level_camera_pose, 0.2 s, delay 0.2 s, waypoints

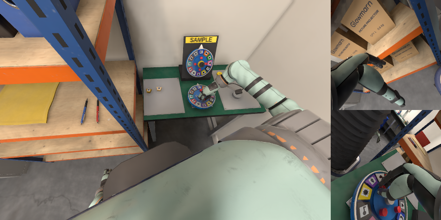R 231 547 344, 0 100 0, -96 0 -27, 4, tips 13 30 104, 20 45 105, 5 48 105. L -280 822 -46, 0 100 0, 42 0 -91, 81, tips 13 10 103, 18 -89 104, 3 -90 105. Base. Camera 903, 4 89 45, 100 -4 0
R558637336500600500404500473004t500500500i500500500m500500500 L430705239500600500542500409081t500500500i500500500m500500500 B500500500

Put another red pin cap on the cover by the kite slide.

R558637336500600500403500474006t500499500i500502500m500502500 L430706239500600500542500409081 B500501501
